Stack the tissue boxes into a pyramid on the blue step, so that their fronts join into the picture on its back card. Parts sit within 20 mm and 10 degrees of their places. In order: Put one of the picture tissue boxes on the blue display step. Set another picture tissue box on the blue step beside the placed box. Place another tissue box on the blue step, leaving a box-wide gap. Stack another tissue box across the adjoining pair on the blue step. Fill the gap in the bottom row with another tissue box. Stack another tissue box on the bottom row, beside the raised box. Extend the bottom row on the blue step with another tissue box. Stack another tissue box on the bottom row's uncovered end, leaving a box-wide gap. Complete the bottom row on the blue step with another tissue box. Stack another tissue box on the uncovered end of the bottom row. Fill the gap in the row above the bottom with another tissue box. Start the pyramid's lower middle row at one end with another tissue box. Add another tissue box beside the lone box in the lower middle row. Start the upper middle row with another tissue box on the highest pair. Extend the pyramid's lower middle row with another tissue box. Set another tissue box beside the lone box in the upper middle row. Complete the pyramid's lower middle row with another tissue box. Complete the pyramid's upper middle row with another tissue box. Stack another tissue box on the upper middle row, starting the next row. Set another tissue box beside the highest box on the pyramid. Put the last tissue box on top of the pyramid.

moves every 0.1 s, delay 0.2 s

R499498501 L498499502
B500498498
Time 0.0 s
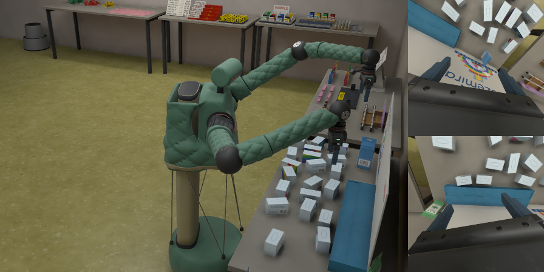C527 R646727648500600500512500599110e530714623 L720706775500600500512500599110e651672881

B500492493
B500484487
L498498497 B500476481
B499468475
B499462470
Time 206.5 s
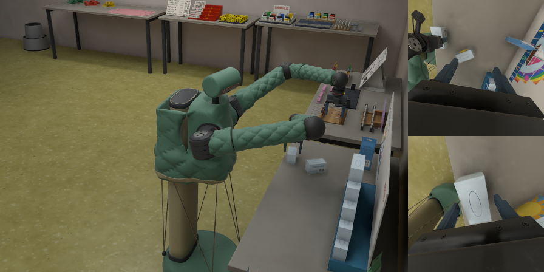C527 R645822822500600500597500475079e636720706 L696748807500600500592500461079e640715917

R499505500
hold
hold
hold
R499498499500500499474
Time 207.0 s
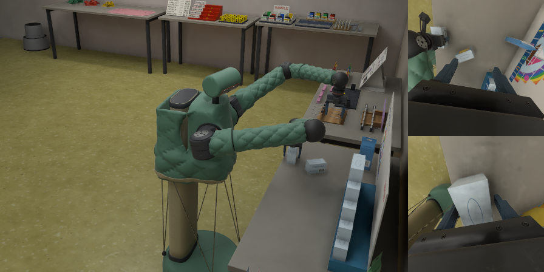C527 R645826822500600500597500475079e636722706 L696748807500600500592500461079e640715917

hold
hold
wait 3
R499495499 L499494499
R499490498 L498489499
R500483494 L498484499
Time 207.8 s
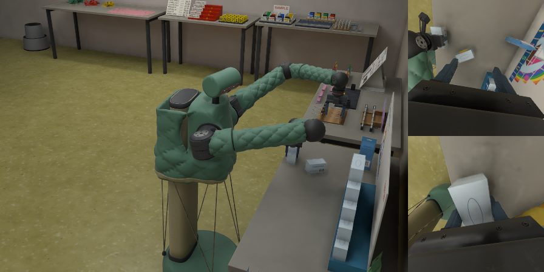C527 R645826822501600500597499475054e636721706 L696748807500600500592500461079e640715917

R501476488 L498480499
R503469478501501500500 L499479499
R505466468 L498480499
R508465458500502500500 L498484498
R511463451e487482455 L498486499
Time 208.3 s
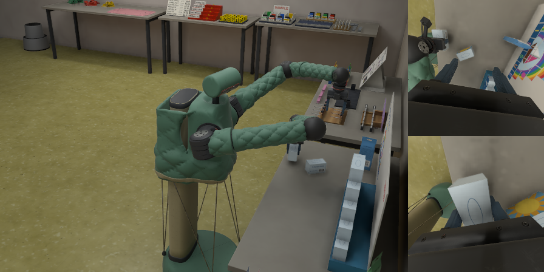C527 R647815816501600500597499474054e634714695 L696739807500600500592500461079e640712915

R511464447499502501500e484482452
R511465445 L499496500
R510465445500501500500 L499498500
R511465445500502500500
R511465445
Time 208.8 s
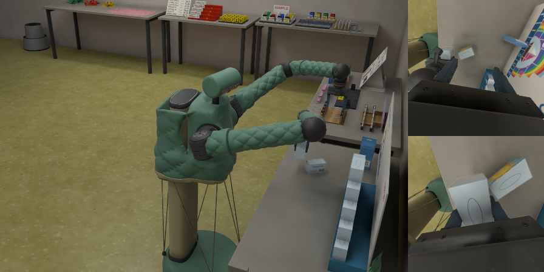C527 R652797789500600500596500472054e623704669 L696735807500600500592500461079e640711915

R512465445499502500500
R511465445e474490459
R510466446500502500500e474492462
R511464445e473494463
R511465445500501500500e473497465
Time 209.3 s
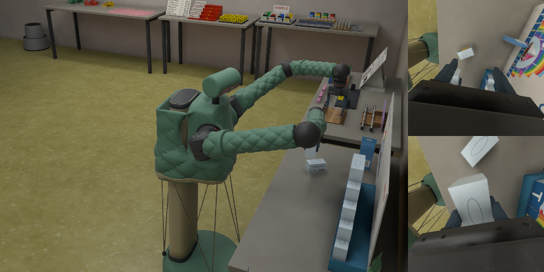C527 R659779760500600500595500469054e608697644 L696735807500600500592500461079e640711915

R511465444499502500500
R511466445499502500500
R511466446
R511465446500502500500e476498477
R511464444e476497479
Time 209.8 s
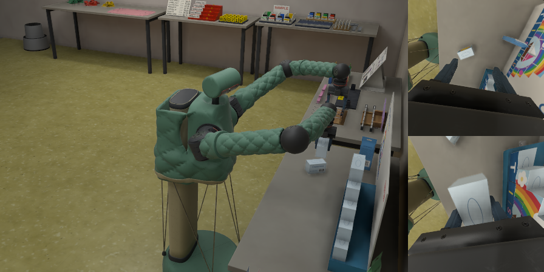C527 R665762731500600500594500466054e592695625 L696735807500600500592500461079e640711915

R511465445499502500500e479499481
R511466445499502500500e482500484
R512467446e484501487
R514472451500501500500e490502491
R518477455500501500500e496502496
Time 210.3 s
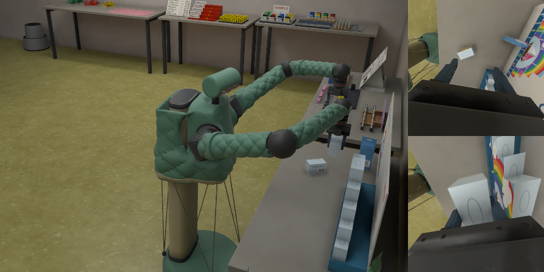C527 R672742699500600500593500463054e577692614 L696735807500600500592500461079e640711916

R522485462
R524493470499501500500
R524500479
R521504486
R515505491
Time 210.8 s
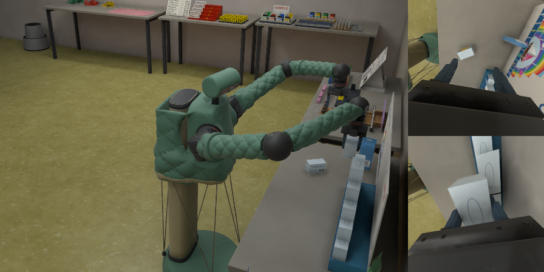C527 R682736682500600500592500461054e577694613 L696735807500600500592500461079e640711916

R508502494
R503500497
R499499499500500499500
R498498500
hold
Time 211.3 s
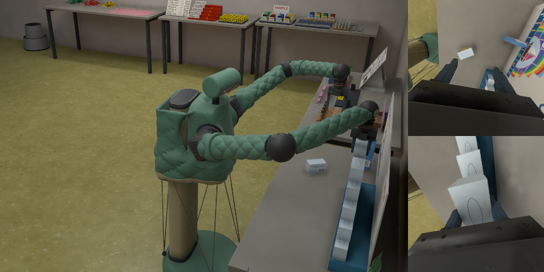C527 R689738678500600500592500461054e579695614 L696735807500600500592500461079e639711916

hold
hold
R498504494
R498509489
R498513490
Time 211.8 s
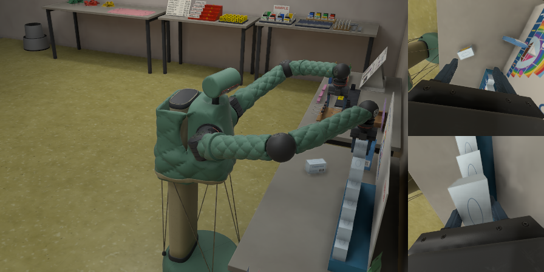C527 R689739678500600499592500461054e579696614 L696735807500600500592500461079e640711916

R498514495
R498513499
R498509500e507505503
hold
hold
